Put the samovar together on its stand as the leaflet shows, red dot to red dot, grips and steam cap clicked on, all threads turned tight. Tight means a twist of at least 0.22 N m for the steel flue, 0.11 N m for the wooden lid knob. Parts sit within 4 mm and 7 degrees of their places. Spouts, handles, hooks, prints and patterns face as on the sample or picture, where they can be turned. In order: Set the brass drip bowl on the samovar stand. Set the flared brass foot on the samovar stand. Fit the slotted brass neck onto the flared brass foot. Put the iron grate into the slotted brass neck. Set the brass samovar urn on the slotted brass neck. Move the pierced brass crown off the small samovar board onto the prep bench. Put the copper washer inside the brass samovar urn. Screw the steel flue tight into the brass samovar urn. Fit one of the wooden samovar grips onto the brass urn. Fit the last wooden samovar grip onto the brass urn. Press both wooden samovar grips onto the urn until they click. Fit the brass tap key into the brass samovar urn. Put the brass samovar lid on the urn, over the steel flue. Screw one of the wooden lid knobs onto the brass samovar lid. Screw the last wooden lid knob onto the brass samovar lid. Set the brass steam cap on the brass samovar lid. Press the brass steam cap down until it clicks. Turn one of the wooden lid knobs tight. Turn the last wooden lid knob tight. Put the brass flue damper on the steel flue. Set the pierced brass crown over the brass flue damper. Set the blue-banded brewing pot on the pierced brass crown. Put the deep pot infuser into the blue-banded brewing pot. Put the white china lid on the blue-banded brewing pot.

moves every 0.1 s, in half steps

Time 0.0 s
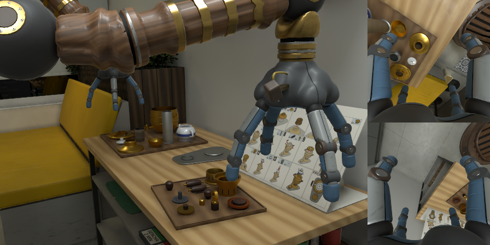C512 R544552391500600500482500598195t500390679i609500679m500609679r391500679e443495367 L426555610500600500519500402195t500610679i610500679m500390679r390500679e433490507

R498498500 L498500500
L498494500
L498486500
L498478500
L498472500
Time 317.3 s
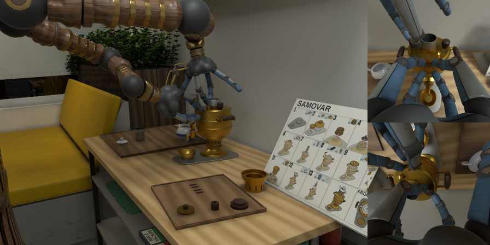C512 R523555605518598490545501589019t500483677i643500660m500522677r357500660e505479507 L510563584581543540559436450030t500525679i526500679m500475679r475500679e414510650

Rt500521486i492500506m500466477r508500506
Rt500521486i492500506r508500506 Li498499499
Ri492500505r508500506
Ri492500505r508500505
Ri492500505m499467478r508500505
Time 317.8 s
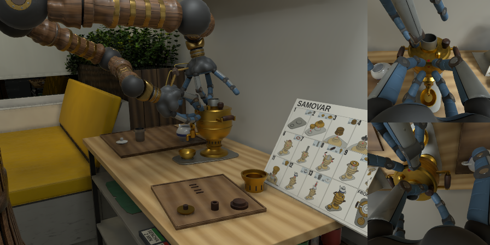C512 R523555605518598490545501589018t500484676i630500669m501522677r370500669e505479507 L510563584581543540559436450030t500525679i525501679m500475679r475500679e414510649

Ri492500505r508500505
R499500496i492500505r508500505
R499504496500502500500i491500504r509500505 Li498498500
R499504496500512500500i492500504
R500504498500524500500
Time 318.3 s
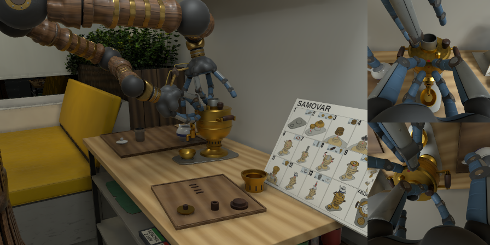C512 R523555605518598489549501587018t500484676i618500675m501522677r381500676e505479508 L510563584581543540559436450030t500525679i525500679m500475679r475500679e414510650

R500504498500530500500i497500502m498467478r503500501
R500504498500530500500
R498504499500530500500
R498504499500528500500m493467478r501500500e490502519 Li498499499
R498504499500518500500
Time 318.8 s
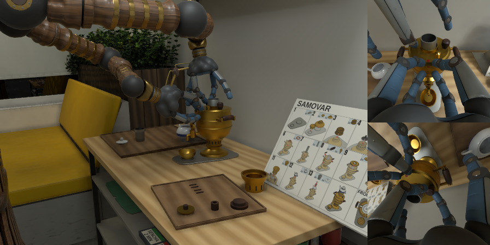C512 R524555605515598485571500571017t500484676i616500677m506521676r384500677e503480511 L510563584581543540559436450030t500525679i525500679m500475679r475500679e414510649

R497504497500508500500t501521486m490468479
hold
Rt501521486m488468479
hold
Rt501521486m488468479
R497504497t501521486
Rt502521486 Li497499498
Rt502521486 Lt500499500
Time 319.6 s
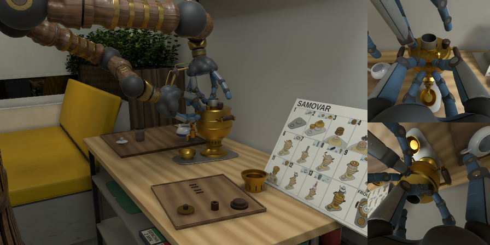C512 R523555605514598485573500569017t500484676i616500677m504521676r385500677e503480511 L510563584581543539558436450030t500525679i525500679m500475679r475500679e414510650

R499504496500514502500t502521486m489468479
R499504496500526502500t502521486
R499504496498520500500t502521486m488469479
Rt502521486
Rt502521486m487469479
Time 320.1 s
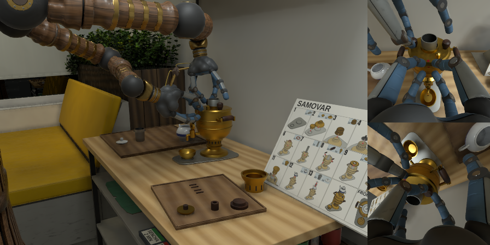C512 R523555605512598483581500559016t500484676i616500677m501520676r385500677e502481513 L510563584581543539558436450029t500524679i524500678m500475679r475500679e414510650

Rt502521486m491470480 Lt500501500i497499500
Rt502520487
Rt502520487 Li498499500
Rt502520487
Rt502520487 Lt500500501i498498500
R500504492500500500500t502520487
R500502492500488500500t502520487 Li499497499
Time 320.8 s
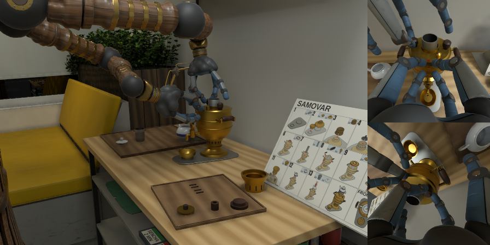C512 R523555605512598483581500559016t500485676i616500677m500520676r385500677e502481513 L510563584581543539558436450030t500525679i524501679m500475679r475500679e414510650

R500502492500474500500t502516490m497475485 Li499497499
R500500492500480500500t501506496m499490495
R500498492t500499500m502500500 Lt500501500i499496499
R501500494498498500500t500499500m502501500
Rt500498500m501501499
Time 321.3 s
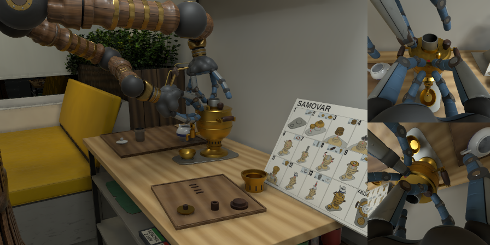C512 R523555605514598485572500569019t500483676i616500677m499522677r385500677e503481511 L510563584581543539558436450030t500525679i524501679m500475679r475500679e414510650

hold
R499498496t500499500
R499486496 Li499495500
R499472496
R501460487505500505500e510480483
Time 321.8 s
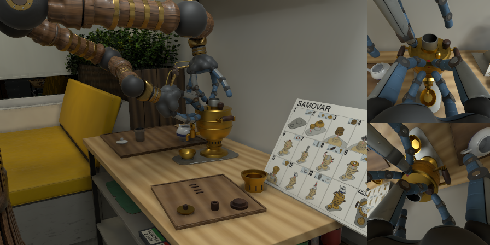C512 R524552604514598484572501570022t500482676i616500677m500524676r385500677e503479511 L511563584581543539558436450030t500525679i525501679m500475679r475500679e414510650

R507454476508500508500t500496500i507500497m500500501r493500497 Li499495500
R519464459514500515500t500494502i517500491m500501502r484500491
R524480443519498520500t500494502i517500490m500502502r483500491 Lt500499500
R528490438522498522500t500496502i516500490m500502501r484500490
R525494441522500522500t500497501i514500490r487500491e525532414
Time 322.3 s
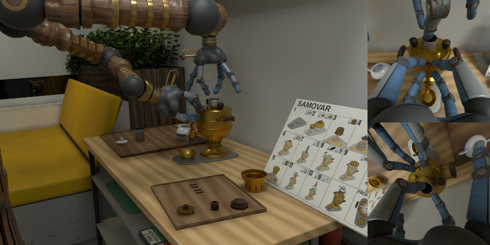C512 R528544594501600499571500571030t500475678i634500667m499525678r367500667e511480491 L511563584581543539558436450030t500525679i525500679m500475679r475500679e414510650

R522498447519500520500i511500491m501502501r488500491e518526420
R520500452516498517500
R517504457511498514500i504500496r496500496
R514510462509500512500i505500496r499500499 Li497495499
R511514475506500507500i503500497r499500499
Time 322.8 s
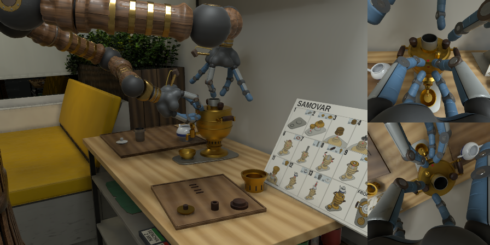C512 R533545581486598514570500571033t500473679i642500661m500526679r357500660e515488472 L511563584581543540558436450029t500524679i526500679m500475679r475500679e414510650

R505514486i504500496r495500496 Lt500501500
R499508494i502500498r496500496
Rr498500498
Li496496498
hold
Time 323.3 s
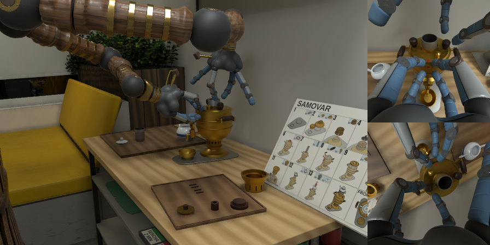C512 R534547579485598514570500571033t500473679i646500657m500526679r354500657e514490470 L511563584581543540558436450030t500525679i525500679m500475679r475500679e414510650

hold
Lt500499500
hold
R498500500
hold
R498500500
Li496497499
hold
R498500500 Lt500499499
R500512502
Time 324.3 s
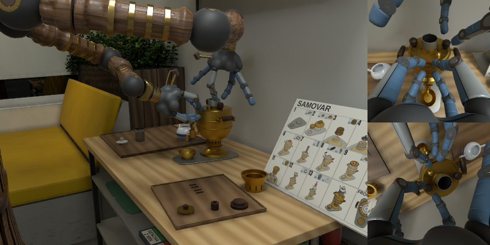C512 R534548580485598514570501571033t500473679i646500657m500526679r354500657e514490470 L511563584581543540558436450030t500525679i525500679m500475679r475500679e414510650

R503526505498500500500
R501530504
R499526502t500502500m500498500
R500516500500500500500t500505500m500495500
R498506499
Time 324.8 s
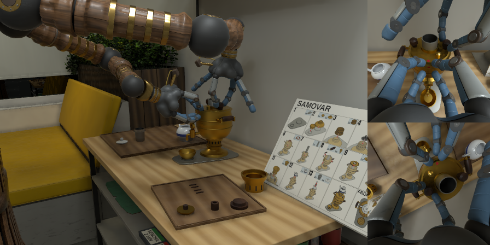C512 R535555581484598513570502571027t500477679i646500657m500524679r354500657e514493472 L511563584581543540559436450029t500524678i525500679m500475679r475500679e414510650

Rt500505500m500495500
Rt500501499m500497498
Rt500509495i496500503m500485492r504500504
Rt500519489i493500506m500472483r507500506
R498502499t500525484i492500506m500464475r507500506 Lt500501500
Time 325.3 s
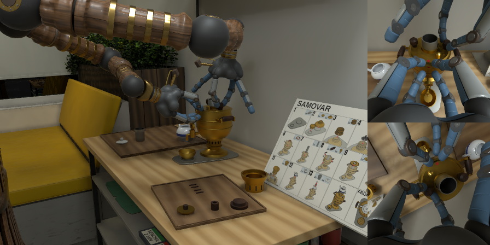C512 R534555581484598513570502571019t500481677i641500661m500519677r358500661e513494472 L511563584581543540558436450029t500524678i525500679m500475679r475500679e414510650

R498504499500502500500i492500506m500466476r508500506e499498504 Lt500501501
R500504498500512500500i492500506r508500506e500498500
R498504499500524500500t500523485i492500505r508500506 Li497496498
R498504499500530500500i492500505m498466476r508500505
R498504499500530500500i492500505r508500505
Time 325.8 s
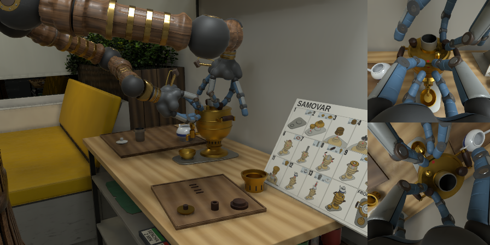C512 R534555581487598516582502558017t500482677i629500670m504519677r370500670e514494470 L510563584581543540558436450029t500524679i525499679m500475679r475500679e414510650

R498504499500530500500t500522486i492500505m494466476r508500505
R498504499500532500500i491500505r508500505
R497504497500532500500i491500504m492466476e500502492
R497504497500530500500i493500503
R498502499500518500500
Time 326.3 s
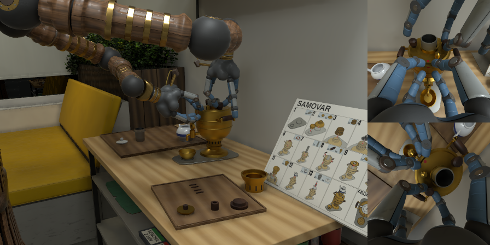C512 R534555581491598519594502533017t500482676i617500676m506519677r379500675e514495467 L511563584581543539558436450029t500524679i525499679m500475679r475500679e414510650

Rt501522486m490466476 Li496498498
R500504498500502500500 Lt500501500
Li496499499
hold
Rt501522487i499500501m489466476
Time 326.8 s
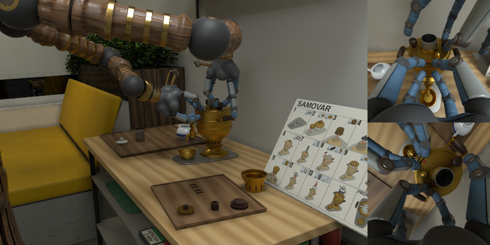C512 R534555581491598519595502532017t500482677i616500676m505519677r379500676e514495466 L510563584581543540558436450030t500525679i525499679m500475679r475500679e414510650

Rt501522487m488466476
Rt501522486
R500504498500504500500t501522486
R500504498500514500500t502522486 Li495499498
R500504498500524498500t502522486m488466476
